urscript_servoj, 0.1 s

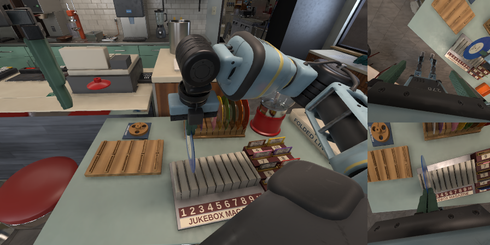R joints 115 52 -78 123 91 -104 94, 422 -239 264, 18 -9 -98, -40 -91 1, 1. L joints 138 16 -69 92 -59 115 -92, 362 48 465, 0 0 -100, 0 -100 0, 110. Torso joints 464. Base. Head -32 38. Camera 149 -46 555, 67 -42 -62, -53 -85 0
servoj([2.0157, 0.9112, -1.3538, 2.1495, 1.5913, -1.8145, 1.6387]) # right
rq_move(253) # right
servoj([2.4049, 0.2853, -1.2121, 1.5989, -1.0243, 2.0065, -1.6144]) # left
rq_move(0) # left
set_torso([0.464])
set_base([0.000, 0.000, 0.0000])
set_head([-0.5596, 0.6675])

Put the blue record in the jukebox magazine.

servoj([2.0129, 0.8147, -1.3763, 2.1670, 1.5838, -1.7981, 1.7287]) # right
rq_move(255) # right
servoj([2.4045, 0.2845, -1.2124, 1.5986, -1.0248, 2.0057, -1.6143]) # left
set_base([0.000, 0.000, -0.0001])
